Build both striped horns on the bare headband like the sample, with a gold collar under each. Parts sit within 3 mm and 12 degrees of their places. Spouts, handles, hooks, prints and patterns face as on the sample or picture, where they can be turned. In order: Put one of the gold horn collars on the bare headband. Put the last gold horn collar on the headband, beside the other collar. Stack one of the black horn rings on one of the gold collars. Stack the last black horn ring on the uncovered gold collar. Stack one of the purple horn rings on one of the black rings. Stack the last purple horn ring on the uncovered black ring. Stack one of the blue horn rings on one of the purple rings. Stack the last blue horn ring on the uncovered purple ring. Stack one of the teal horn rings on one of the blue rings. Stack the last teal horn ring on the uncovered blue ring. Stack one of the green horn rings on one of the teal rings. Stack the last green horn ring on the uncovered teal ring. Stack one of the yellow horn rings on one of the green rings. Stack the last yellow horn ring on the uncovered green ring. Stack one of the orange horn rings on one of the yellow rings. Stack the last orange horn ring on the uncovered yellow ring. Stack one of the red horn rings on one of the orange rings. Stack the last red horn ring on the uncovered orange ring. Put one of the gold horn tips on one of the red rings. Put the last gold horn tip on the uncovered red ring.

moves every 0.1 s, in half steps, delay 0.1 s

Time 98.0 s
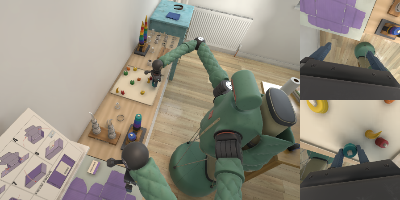C550 R534764513500600500466500594040e630705595 L500689304500600500523500597110e578691223

R475420404500486500500e407452464
R477424400500482500500e403452456
R475426398498478499500e401450449
R475426398498474499500
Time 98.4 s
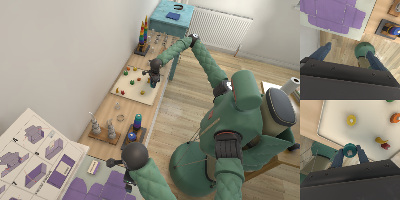C550 R528748494500600501457499590040e612694588 L500689304500600500523500597110e578691223

R475428399499474502500
R474430395499474502500
R473434392500474500500e404456425
R474440391498474499500e410456421
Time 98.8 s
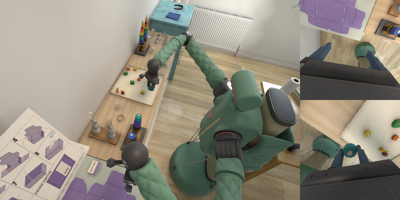C550 R522732471500600500441500581040e592684576 L500689304500600500523500597110e578691223

R474444391498476499500e411464417
R471450385499476502500e409470410
R472458384499474502500e413472405
R471466381500474500500e416474397
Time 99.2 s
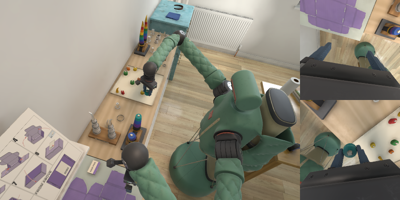C550 R515721447500600500427500568040e573675559 L500689304500600500523500597110e578690223

R471472381500474500500
R471482379497474501500
R470488377497474501500
R469498378499474502500e431500384
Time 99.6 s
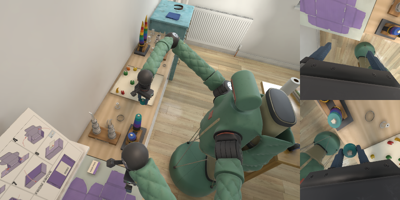C550 R508715421501600500415500553040e556670537 L500689304500600500523500597110e578690223

R470502377499474502500e435502379
R471504379499478502500e443508382
R469506380497478501500e446514378
R472510394499484502500
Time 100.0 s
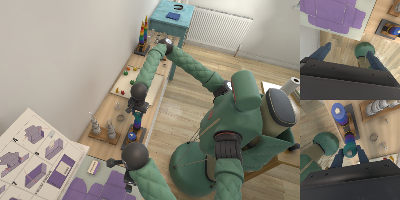C550 R500716394500600500407500536040e543669513 L500689304500600500523500597110e578690223

R476512406499490502500
R485516431
R490520456
R496520482
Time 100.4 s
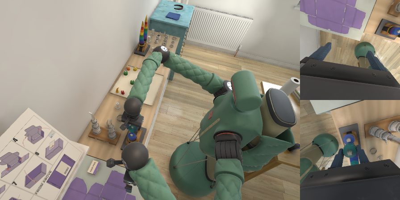C550 R494719374500600501404500528040e536671494 L500689304500600500523500597110e578690223

R501518496
R504510501
hold
hold
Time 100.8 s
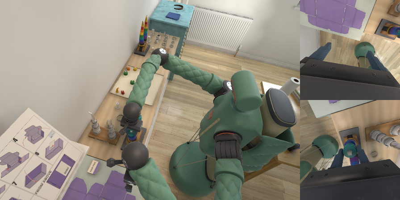C550 R494723372500600500404500528040e534673492 L500689304500600500523500597110e578690223

hold
hold
hold
R502496505
hold
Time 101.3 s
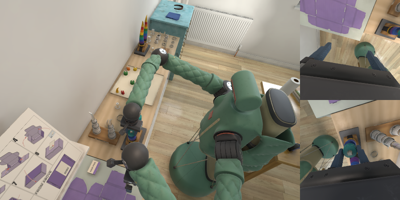C550 R494723371500600500404500528040e534673491 L500689304500600500523500597110e578690223

hold
hold
R504504499
R504510499500498500500
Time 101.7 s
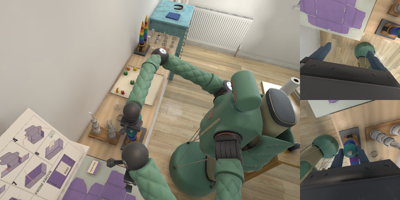C550 R494724372500600500404500528040e534673492 L500689304500600500523500597110e578690223

R504512499
R502512501
R502514501
R502514501
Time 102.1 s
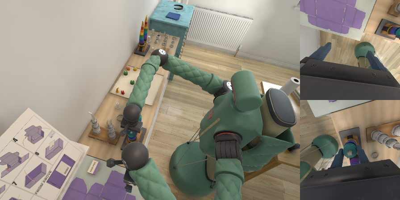C550 R494727372500600500404500527040e534675492 L500689304500600500523500597110e578690223

R504516501
R504518501
R501516503
hold
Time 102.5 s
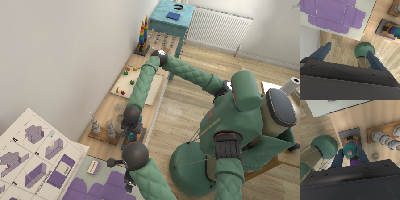C550 R494729371500600500404500527040e533676492 L500689304500600500523500597110e578690223

R501504503
R503498503
R503496503
hold
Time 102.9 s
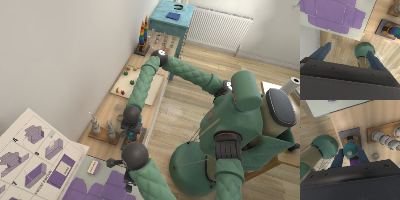C550 R494729371500600500404500527040e533676492 L500690304500600500523500597110e578690223

hold
R504496501500500500516
hold
hold
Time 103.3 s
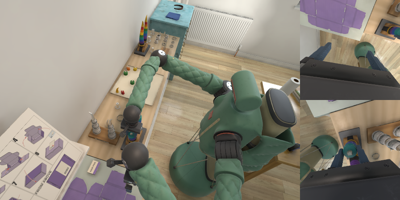C550 R494729372500600500404500527041e533676492 L500689304500600500523500597110e578690223

hold
R501486503
R501470503
R502454518
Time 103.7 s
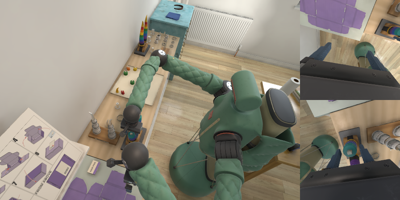C550 R494728372500600500404500527056e534676492 L500689304500600500523500597110e578690223

R499444544
R497450578500502500500
R495466609500508500500e525494579
R493484625500516500500e530502594
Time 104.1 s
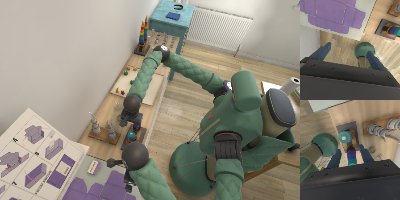C550 R493718383500600500404500528056e537672499 L500689304500600500523500597110e578690223

R494498630500524500500e534506595
R496510624500528500500
R494516623500532500500
R494522623501534498500
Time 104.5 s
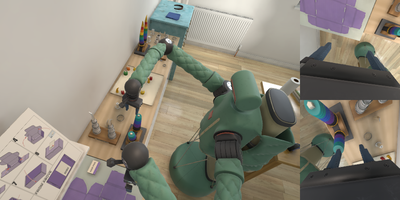C550 R492719410500600499411500545056e546672521 L500689304500600500523500597110e578690223

R494526623501534498500
R494530623502534501500e544524580
R494532621502532501500e546522574
R494534621500532500500e548524573
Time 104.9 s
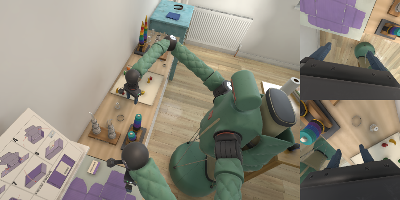C550 R491725436500600500425500566056e556676541 L500689304500600500523500597110e578690223

R493536621500534500500
R494538621500534500500
R496540618500534500500
R493540619502534501500
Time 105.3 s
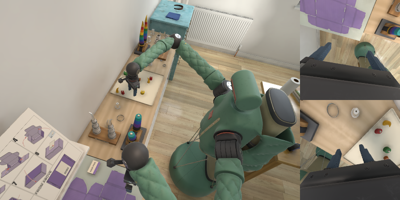C550 R490734462500600499444501583056e569682558 L500689304500600500523500597110e579690223

R493540619502532501500e548526549
R493540619500532500500e548524545
R494540621500534500500
R495542619500534500500
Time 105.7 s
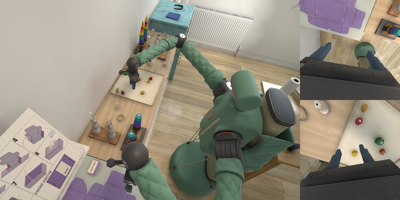C550 R488743487500600500466500594056e582687570 L500689304500600500523500597110e579691223

R494542617500530500500
R493542614500526500500e538528531
R495538596502518501500e527520520
R497536578502510501500
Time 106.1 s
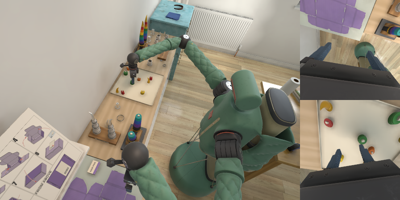C550 R487752511500600499486501599056e593694579 L500689304500600500523500597110e579691223

R500534553
R500528534
R500520513
R501514503
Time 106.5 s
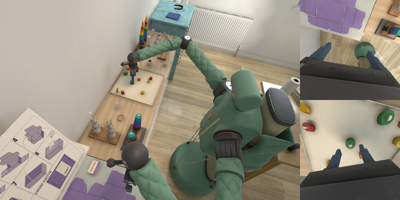C550 R487759522500600500489500599056e598698582 L500689304500600500523500597110e579691223

hold
hold
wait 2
R502498501
R501498498
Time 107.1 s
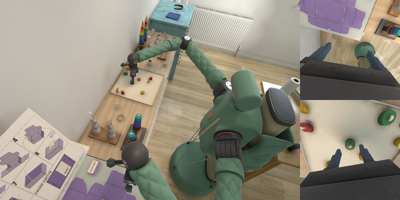C550 R487761522500600500489500599056e598699582 L500689304500600500523500597110e579691223

hold
R502498501
hold
hold
R501512503
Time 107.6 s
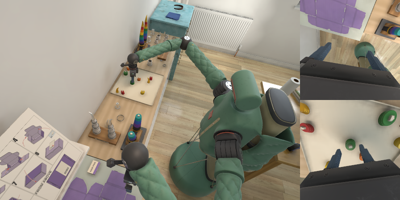C550 R486761521500600500489500599056e597699582 L500689304500600500523500597110e579691223

R501526503500502500500
R501536503
R501536503
R501530503
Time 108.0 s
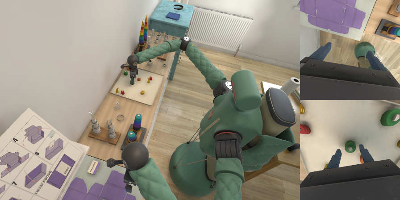C550 R486766521500600500490500599056e597701582 L500689304500600500523500597110e579691223

R502520501499500502460
R502508501499500502460
R504500501500500500460
R502496501500500500460
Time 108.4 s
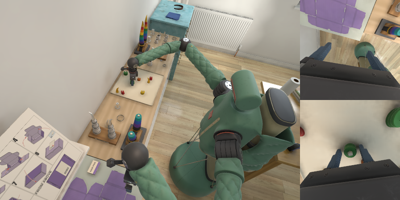C550 R486771522500600500490500599044e597703582 L500689304500600500523500597110e579691223

R502496501500500500490
R501498503500500500490
R502496501500500500490e491496495
R503480497e488488491
R504460489
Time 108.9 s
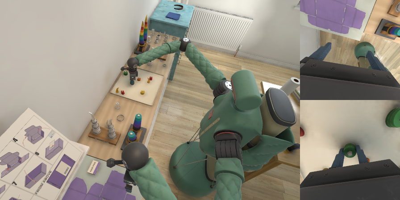C550 R486771522500600500490500599036e597702582 L500689304500600500523500597110e579691223

R505444462
R505434432500496500500
R508434407500490500500
R510436395500484500500e448470462
